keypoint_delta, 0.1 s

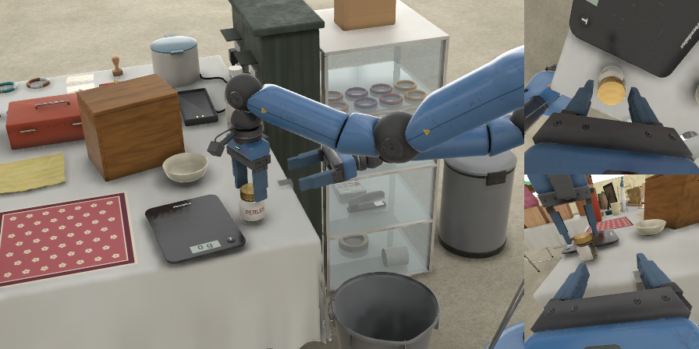R 40 849 1480, -96 14 -23, -23 0 97, 86. L -67 822 1378, 0 100 0, -57 0 82, 63. Camera 899, -3 50 87, 100 5 0

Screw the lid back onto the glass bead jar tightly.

R500500500 L501478500497499501497501501
